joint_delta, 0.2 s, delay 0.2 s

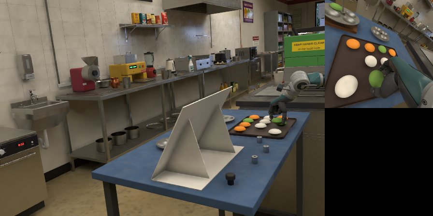R joints 108 107 -111 129 -126 66 -118, 392 -417 54, 4 7 -100, 86 -51 0, 34, tips 15 11 124, 15 76 126, 6 44 68, -10 41 61, -21 40 55. Torso joints 632. Base. Camera 63 1018 440, 56 -80 -20, -83 -55 -9

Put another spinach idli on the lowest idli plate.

R496366509448497548623485t500504499i500496500m500500500r500500500l500500500 B500500500
